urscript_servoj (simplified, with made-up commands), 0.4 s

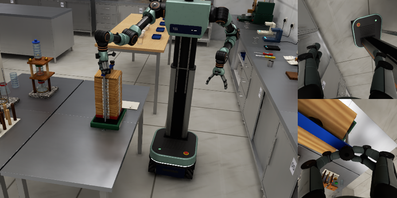R joints 53 24 53 15 -108 -56, 622 -452 405, 0 0 -100, 76 66 0, 21, tips 0 -22 129, 12 18 130, -12 15 130. L joints -59 23 137 12 -77 92, 124 281 207, 0 0 -100, -27 -96 0, 126, tips 0 75 145, 12 -74 147, -12 -74 147. Torso joints 891. Base. Camera 2212 133 1085, -88 -16 -45, -20 98 4
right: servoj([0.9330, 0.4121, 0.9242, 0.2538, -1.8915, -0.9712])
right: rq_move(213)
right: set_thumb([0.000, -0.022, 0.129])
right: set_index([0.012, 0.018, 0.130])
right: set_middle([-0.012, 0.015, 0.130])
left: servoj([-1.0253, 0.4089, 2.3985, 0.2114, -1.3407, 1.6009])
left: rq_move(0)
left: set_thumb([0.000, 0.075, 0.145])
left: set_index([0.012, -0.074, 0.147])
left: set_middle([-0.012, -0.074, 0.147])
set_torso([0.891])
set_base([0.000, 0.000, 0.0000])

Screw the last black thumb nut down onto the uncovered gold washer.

right: servoj([0.9326, 0.4103, 0.9212, 0.2524, -1.8959, -0.0410])
right: rq_move(243)
right: set_thumb([0.000, -0.012, 0.125])
right: set_index([0.012, 0.008, 0.126])
right: set_middle([-0.012, 0.009, 0.128])
left: servoj([-1.0243, 0.4126, 2.3978, 0.2142, -1.3408, 1.6033])
set_base([0.000, 0.000, 0.0002])
